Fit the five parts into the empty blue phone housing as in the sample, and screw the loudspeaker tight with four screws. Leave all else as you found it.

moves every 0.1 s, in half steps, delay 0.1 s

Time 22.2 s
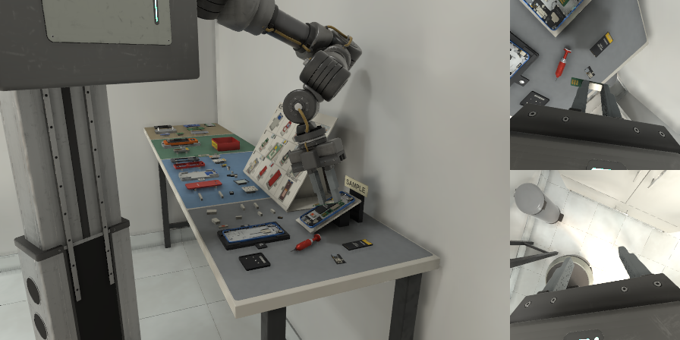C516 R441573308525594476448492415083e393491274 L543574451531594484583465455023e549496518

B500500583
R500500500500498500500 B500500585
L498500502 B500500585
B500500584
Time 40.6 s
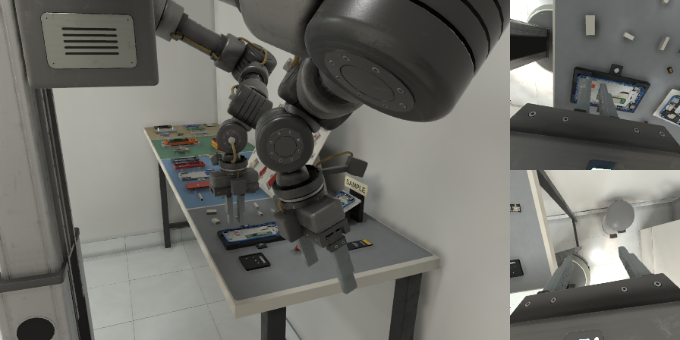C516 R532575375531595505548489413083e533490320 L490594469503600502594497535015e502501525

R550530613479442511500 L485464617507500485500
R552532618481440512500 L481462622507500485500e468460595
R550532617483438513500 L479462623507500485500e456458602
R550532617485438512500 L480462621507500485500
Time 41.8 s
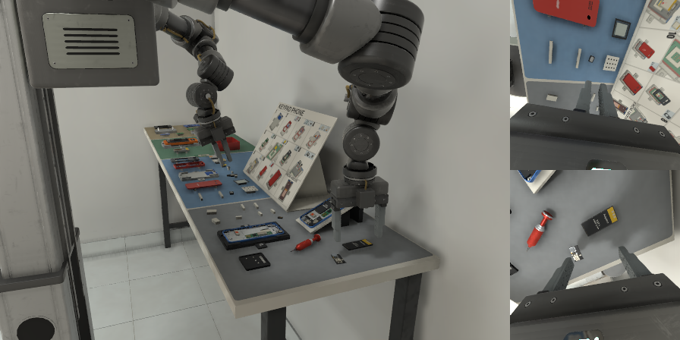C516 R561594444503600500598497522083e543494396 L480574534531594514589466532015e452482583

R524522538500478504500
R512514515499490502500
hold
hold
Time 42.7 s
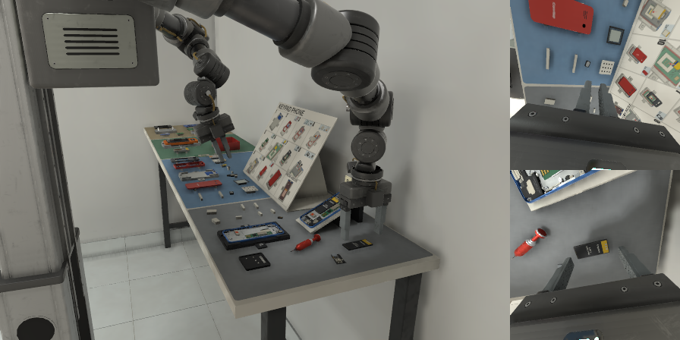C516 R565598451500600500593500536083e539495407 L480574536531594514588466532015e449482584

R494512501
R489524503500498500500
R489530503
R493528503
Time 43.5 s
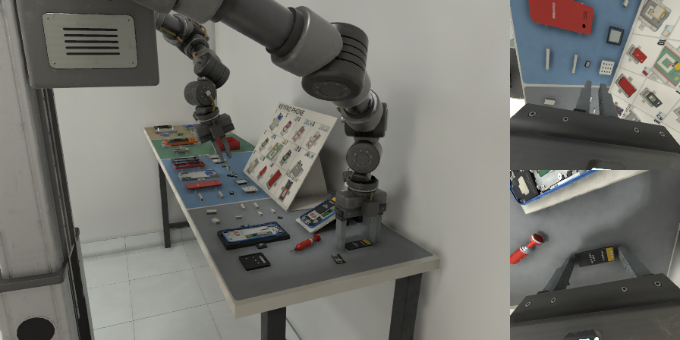C516 R563604452500600500593500537083e536499410 L480574536531594514588466532015e449482584

R500500500501500498496
hold
hold
R501498498500500500496
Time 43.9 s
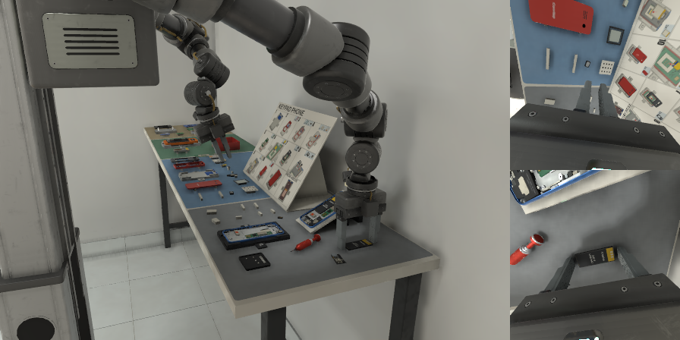C516 R563604452500600500593500537079e536499409 L480574535531594514588466532015e449482584

hold
R500500500500500500496
hold
R500500500500500500496
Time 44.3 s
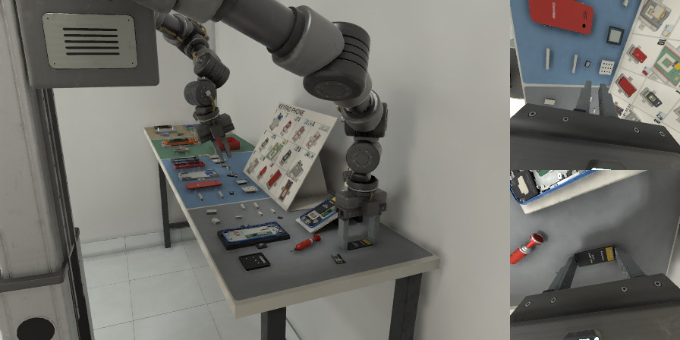C516 R563604452500600500593500537071e536499409 L480574535531594514588466532015e449482584

hold
R500500500500500500496
hold
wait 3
R500484500
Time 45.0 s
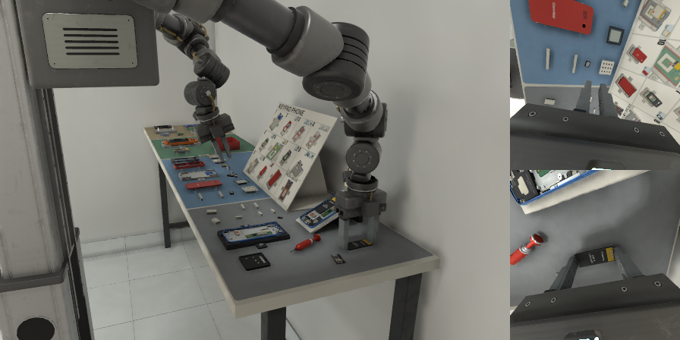C516 R563604452500600500593500537068e536499409 L480574535531594514588466532015e449482584

R500464500
R501436498
R498418499
R490406501
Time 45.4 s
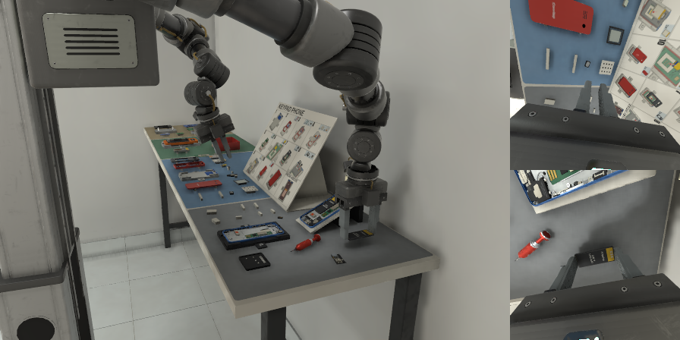C516 R563593452501600500593499537068e541492404 L480574535531594514588466532015e449482584

R475408506
R438432513
R399460523
R373486530
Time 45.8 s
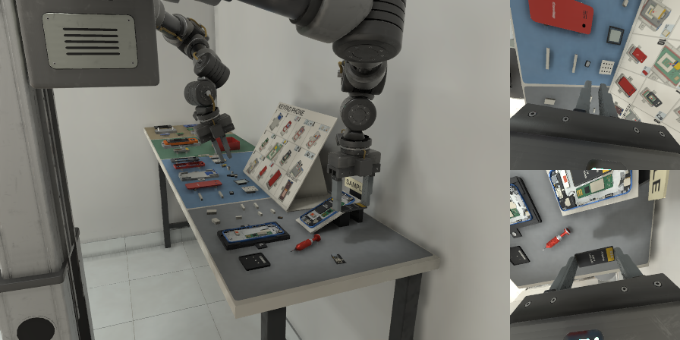C516 R552579454501600500593499537068e545484400 L480574535531594514588466532015e449482584

R367496533500502500500e487504532
R363500536e482490552
R364500534e476484565
R366500531499502502500e469498566
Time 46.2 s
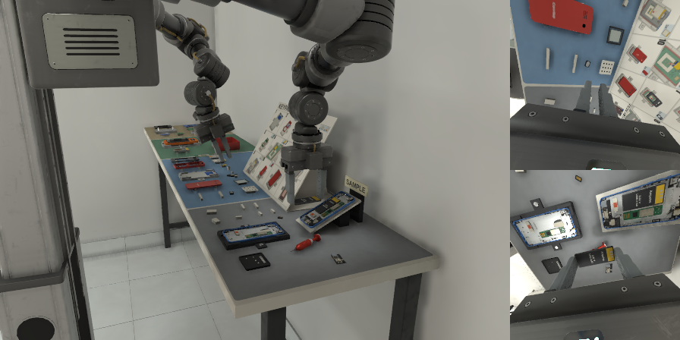C516 R526579461501600500593499536068e542483409 L480573535531594514588466532015e449481584

R369506530
R391528525
R419554518
R456574511
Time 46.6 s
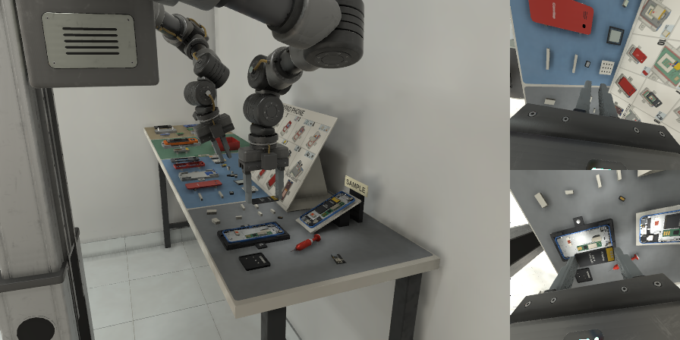C516 R504584466501600499594500535068e534490420 L480574536531594514588466532015e449482584

R483578504e473562502
R500566500e482552491
R501550498
R501526498
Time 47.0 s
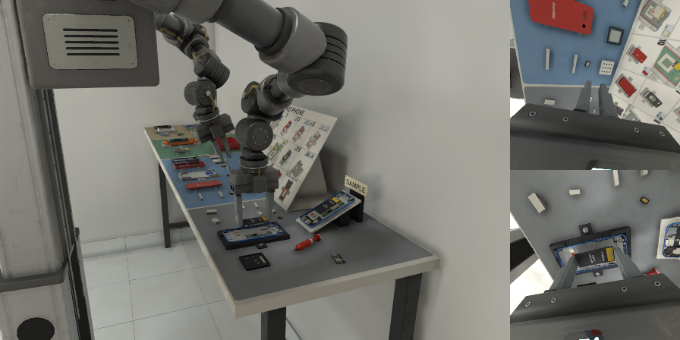C516 R502597466500600500594500535068e529500420 L480573535531594514588466532015e449482584

hold
R500500500
hold
hold
hold
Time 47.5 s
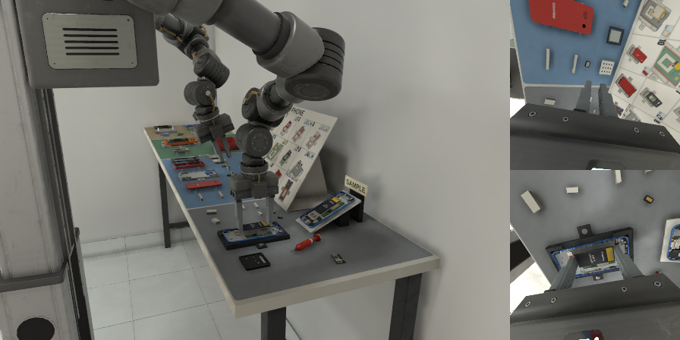C516 R502598466500600500594500535068e529500420 L480574536531594514588466532015e449482584

hold
R501504503499500502500
R501510506498500503500
R501510506
R501508503
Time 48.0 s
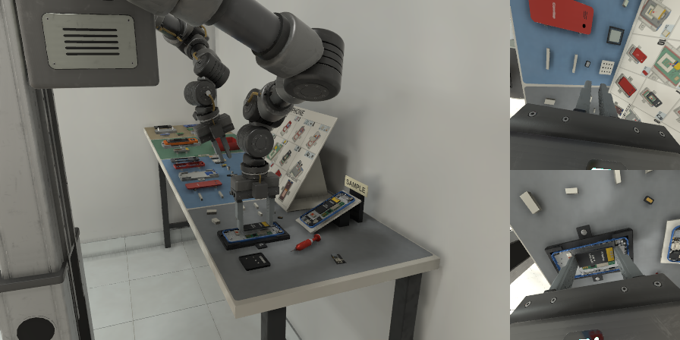C516 R503599467499600499594501535068e528501421 L480574535531594514588466532015e449482584

R500504500
R499504497
R501504498
hold
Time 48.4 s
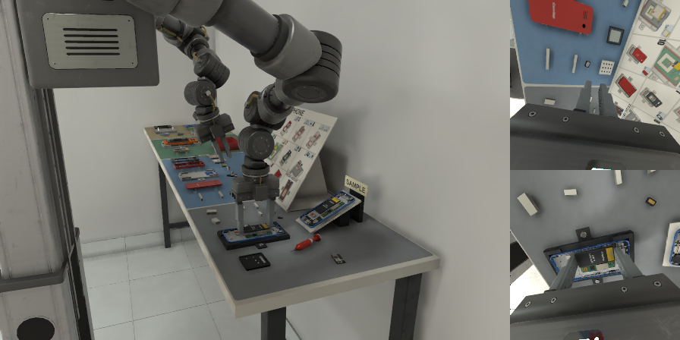C516 R503600467499600499594501535068e528502421 L480574535531594514588466532015e449482584

R500502500
hold
R500502500
hold
hold
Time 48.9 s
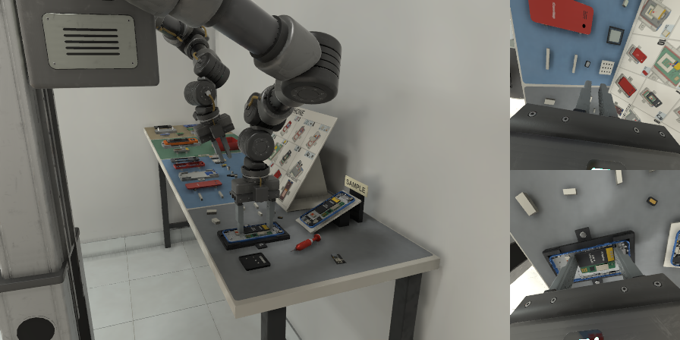C516 R503601467499600499594501535068e527502421 L480574535531594514588466532015e449482584

hold
hold
R500500500499500502510
R500500500499500502505
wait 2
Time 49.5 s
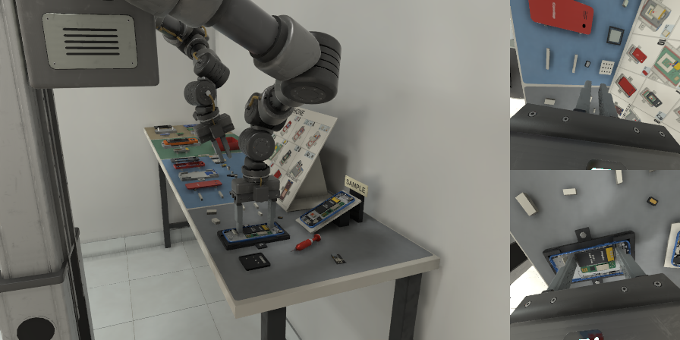C516 R503601467498600498594502535073e527502421 L480574535531594514588466532015e449482584

R498498499
R498496499
R500492500
R501488498
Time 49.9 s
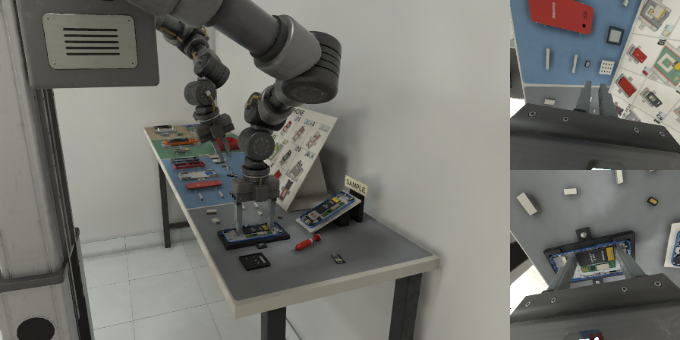C516 R502600467498600498594502535073e528502421 L480574536531594514588466532015e449482584

R501490498501500498460
R501496498502500497460
R498502499504500498460
R498504499504500498470
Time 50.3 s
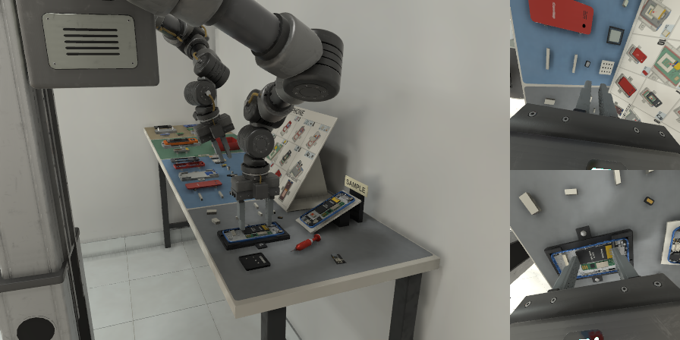C516 R503599467500600500594500535046e528501420 L480574536531594514588466532015e449482584

R498506499
R500508500500500500500
R500512500
R500514500
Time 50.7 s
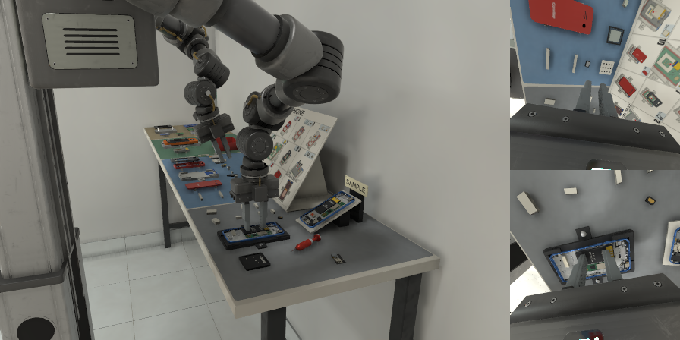C516 R503601467500600500594500535030e528502420 L480574535531594514588466532015e449482584

R500514500
R500520500
R500526500
R500530500
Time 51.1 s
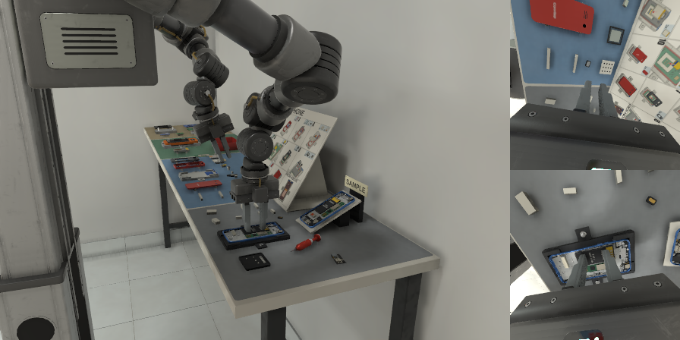C516 R503601467500600500594500535030e528502420 L480573535531594515588465532015e449482584

R501532498
hold
R501526498
R501516498
R501508498
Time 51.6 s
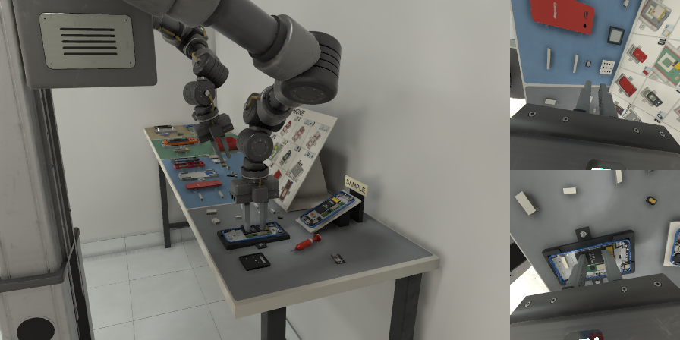C516 R503601467500600500594500535030e528502420 L480574535531594515588466532015e449482584

R501498498
R500488500500500500510
R500480500
R498480499500500500520
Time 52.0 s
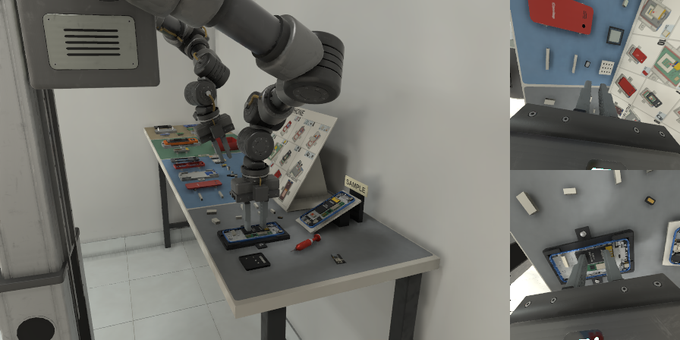C516 R503599467500600500594500535037e529501420 L480574536531594514588466532015e449482584

R498484499
hold
R500496500
hold
